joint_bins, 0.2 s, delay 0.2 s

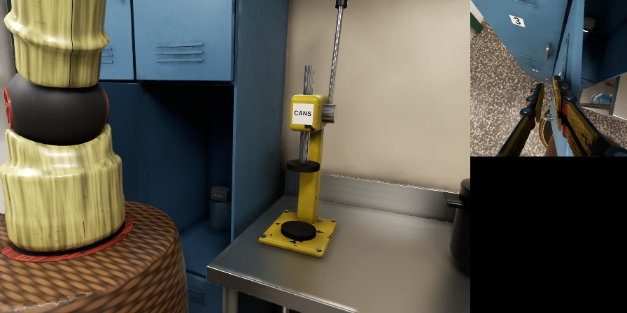R joints -67 -28 10 137 -33 45 -115, 262 268 390, 48 15 -86, 36 -93 4, 16. Torso joints 341. Camera -258 -426 404, 87 44 -22, 45 -89 2

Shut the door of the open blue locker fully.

144 119 126 136 128 126 116 30 128
